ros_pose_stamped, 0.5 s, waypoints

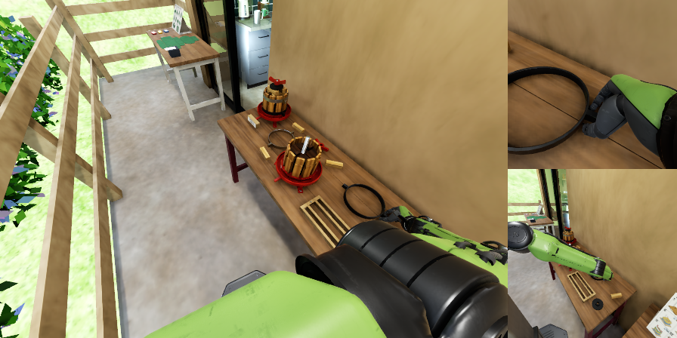R 161 -708 16, 31 8 -95, 28 -96 1, 17, tips 15 25 125, 15 70 125, 6 43 74, -10 40 66. Base. Head -23 53. Camera 119 -30 776, 56 -24 -80, -39 -92 0
pose: {position: {x: 0.1614, y: -0.7083, z: 0.0158}, orientation: {x: -0.977, y: -0.138, z: -0.160, w: 0.019}}
gripper: {position: 0.0167}
thumb: {thumb_x: 0.0147, thumb_y: 0.0246, thumb_z: 0.1245}
index: {index_x: 0.0154, index_y: 0.0695, index_z: 0.1252}
middle: {middle_x: 0.0058, middle_y: 0.0431, middle_z: 0.0740}
ring: {ring_x: -0.0098, ring_y: 0.0401, ring_z: 0.0657}
base: {forward: 0.0000, left: 0.0000, turn_left: 0.000}
head: {pan: -0.400, tilt: 0.919}

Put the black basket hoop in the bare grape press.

pose: {position: {x: 0.1614, y: -0.7083, z: 0.0159}, orientation: {x: -0.977, y: -0.138, z: -0.159, w: 0.018}}
gripper: {position: 0.0054}
thumb: {thumb_x: 0.0149, thumb_y: 0.0332, thumb_z: 0.1246}
index: {index_x: 0.0148, index_y: 0.0623, index_z: 0.1253}
middle: {middle_x: 0.0066, middle_y: 0.0434, middle_z: 0.0734}
ring: {ring_x: -0.0098, ring_y: 0.0401, ring_z: 0.0658}
base: {forward: 0.0001, left: 0.0000, turn_left: 0.000}
head: {pan: -0.385, tilt: 0.924}
